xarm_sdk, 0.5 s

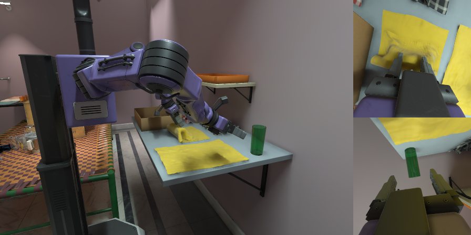R 584 -275 927, 87 0 -50, 0 100 1, 92. L 483 84 874, 47 0 -88, 5 -100 3, 49. Base. Camera 82 -882 1191, 36 90 -26, 93 -37 -1
right.set_servo_cartesian([584.1, -274.6, 927.4, 179.3, 59.9, 179.6])
right.set_gripper_position(831)
left.set_servo_cartesian([483.1, 83.8, 874.0, 177.9, -28.2, 4.0])
left.set_gripper_position(439)
base.move(0.0, 0.0, 0.0)

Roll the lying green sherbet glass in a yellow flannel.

right.set_servo_cartesian([584.5, -274.2, 927.3, 179.4, 59.9, 179.6])
left.set_servo_cartesian([450.3, 83.2, 868.9, 178.2, -28.0, 3.9])
base.move(-0.2, 0.0, 0.0)
